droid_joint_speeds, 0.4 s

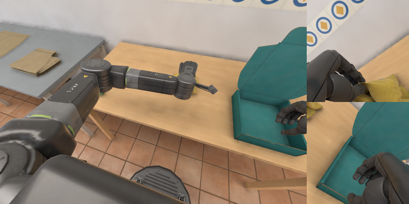R joints 114 86 -104 136 -113 71 -126, 377 -317 202, 0 0 -100, 100 0 0, 26, tips 15 26 124, 21 68 125, 4 67 126, -13 67 122, -28 70 109. L joints 79 19 -93 99 4 -79 92, 596 3 150, 56 0 -83, -83 0 -56, 0, tips 14 -39 125, 20 -53 126, 4 -51 126, -13 -47 122, -28 -49 109. Torso joints 284. Base. Head 18 51. Camera 87 22 566, 56 20 -80, 32 -95 -2

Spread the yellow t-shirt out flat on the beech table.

[-0.01, 0.00, 0.00, 0.00, -0.01, -0.01, 0.00, 0.72, 0.000, 0.000, 0.000, 0.000, 0.000, 0.000, 0.000, 0.000, 0.000, 0.000, 0.000, 0.000, 0.000, 0.000, 0.000, -0.03, 0.01, -0.06, 0.10, 0.06, -0.08, 0.05, 1.00, 0.000, 0.000, 0.000, 0.000, 0.000, 0.000, 0.000, 0.000, 0.000, 0.000, 0.000, 0.000, 0.000, 0.000, 0.000, 0.002, 0.000, 0.000, 0.000, 0.00, 0.00]
